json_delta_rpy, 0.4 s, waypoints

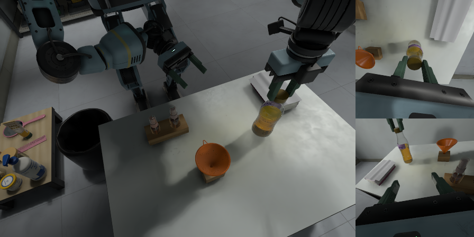R 424 88 121, 84 38 -38, 41 -91 0, 85. L 641 233 193, -1 0 -100, 15 99 0, 37. Base. Camera 862 -95 565, -56 14 -82, 35 93 -8

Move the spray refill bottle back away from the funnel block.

{"right": {"position": {"x": -0.3, "y": 0.1, "z": 0.0}, "rotation": {"roll": 0.1, "pitch": 0.0, "yaw": 0.0}}, "left": {"position": {"x": 2.4, "y": 1.2, "z": -15.8}, "rotation": {"roll": 0.0, "pitch": 0.0, "yaw": 1.5}, "grip": 0.28}, "base": {"forward": -0.2, "left": 0.1, "turn_left": 0.0}}
